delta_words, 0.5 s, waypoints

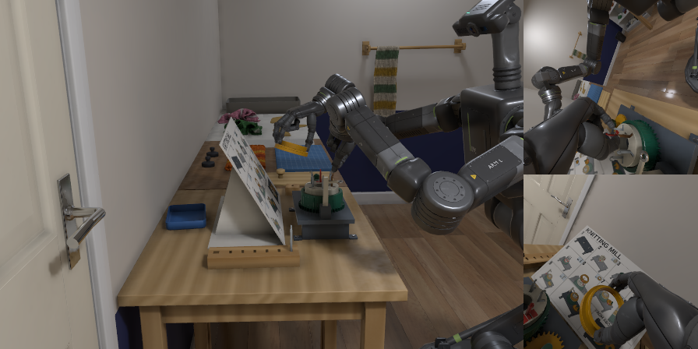R 86 291 1401, -29 94 -19, -89 -34 -31, 78, tips 15 2 125, 24 94 126, 5 95 126, -10 42 56, -22 41 51. L 189 321 1241, -30 91 28, -48 11 -87, 6, tips 15 -33 124, 16 -63 125, 6 -44 73, -10 -40 65, -21 -39 59. Base. Camera 498, -1 26 96, 100 2 0

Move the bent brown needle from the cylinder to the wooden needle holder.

R right 0 close 15t501542494i497477500m501478497r500500500l500501500 L left 1 down 3 away 1 tipaway 0 open 2t500502500i499500500m500500501r500500501l500500501
